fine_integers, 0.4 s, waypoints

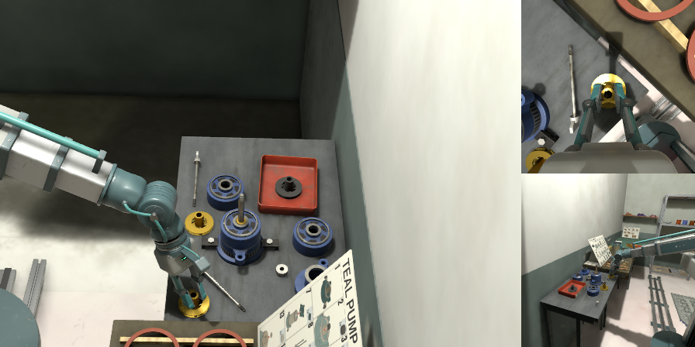R 663 -157 -9, 29 -29 -91, -72 -70 0, 20. Base. Camera 745 -977 1252, 3 68 -73, 100 0 4
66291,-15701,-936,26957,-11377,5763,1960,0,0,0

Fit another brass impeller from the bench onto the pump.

69681,-10145,13082,26956,-11374,5737,8,0,0,0
